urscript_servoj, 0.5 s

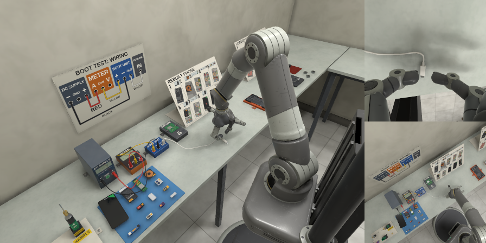R joints 26 23 -9 124 -16 37 72, 409 -278 864, -5 -12 -99, -34 -93 13, 21, tips 0 -23 158, 30 125 157, 0 21 160, -30 125 157. Torso joints 718. Base. Camera 84 592 1721, 43 -64 -63, -85 -52 -6
servoj([0.4504, 0.4060, -0.1638, 2.1560, -0.2813, 0.6497, 1.2546])
rq_move(219)
set_thumb([0.000, -0.023, 0.158])
set_index([0.030, 0.125, 0.157])
set_middle([0.000, 0.021, 0.160])
set_ring([-0.030, 0.125, 0.157])
set_torso([0.718])
set_base([0.000, 0.000, 0.0000])

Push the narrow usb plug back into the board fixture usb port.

servoj([0.4150, 0.4204, -0.1748, 2.1660, -0.3435, 0.6266, 1.3771])
set_middle([0.000, 0.022, 0.160])
set_base([0.000, 0.000, -0.0004])
